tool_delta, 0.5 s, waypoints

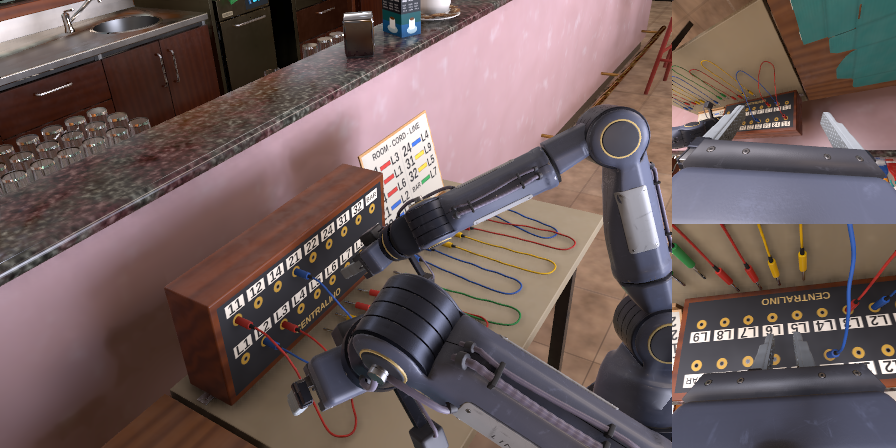R -20 683 970, -61 66 43, -59 -1 -81, 26. L -29 506 495, -27 80 54, -89 0 -45, 110. Base. Camera 832, -4 51 86, 100 8 0

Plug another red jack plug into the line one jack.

R566450576500495500500 L500500500 B500500500
